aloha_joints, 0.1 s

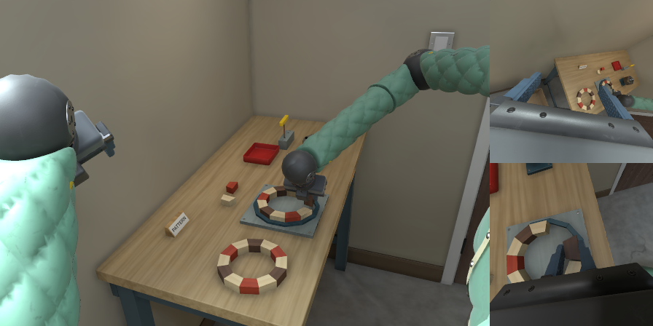R joints 68 59 -99 123 -134 107 151, 590 -382 890, 9 -61 -79, -99 -14 0, 27. L joints 38 42 -11 127 -113 90 32, 711 256 1271, 57 -49 -66, -39 -87 31, 110. Torso joints 789. Base. Camera 227 547 1539, 47 -75 -47, -86 -51 -5
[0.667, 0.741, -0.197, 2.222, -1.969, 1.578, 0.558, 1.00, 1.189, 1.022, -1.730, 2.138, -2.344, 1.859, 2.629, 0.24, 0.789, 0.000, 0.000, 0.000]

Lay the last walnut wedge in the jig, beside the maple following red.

[0.667, 0.741, -0.197, 2.222, -1.969, 1.578, 0.558, 1.00, 1.186, 1.018, -1.730, 2.134, -2.346, 1.857, 2.629, 0.00, 0.789, 0.000, 0.000, 0.000]
